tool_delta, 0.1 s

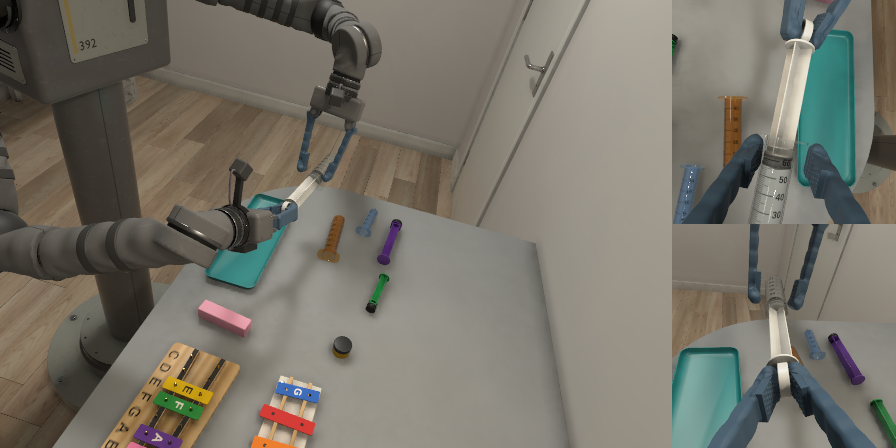R -3 544 664, 50 38 78, 86 -35 -38, 8. L 46 523 790, -17 92 -35, -94 -5 35, 40. Camera 688, 11 64 76, 99 -17 0

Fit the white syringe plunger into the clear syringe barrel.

R500500500500500500493 L498496501500501500505
